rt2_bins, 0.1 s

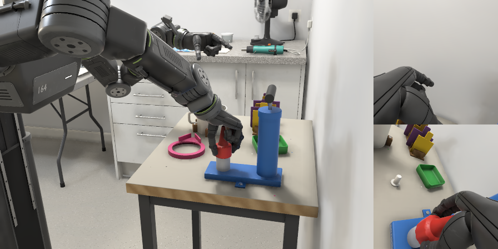R 546 6 919, 0 -1 -100, 75 66 -1, 32, tips 12 15 104, 20 60 105, 5 59 105, -8 34 49, -18 33 44. L 481 262 1105, 55 -71 -43, -83 -51 -22, 61, tips 13 11 103, 13 -89 104, 5 -36 63, -8 -34 56, -18 -33 51. Base. Camera 656 -796 1292, -23 91 -36, 97 23 -3

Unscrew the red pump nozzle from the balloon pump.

0 129 129 129 129 126 138 201 127 118 132 129 133 130 128 133 130 128 128 128 128 128 128 128 128 128 128 128 128 63 128 128 128 128 128 128 128 128 128 128 128 128 128 128 128 128 128 128
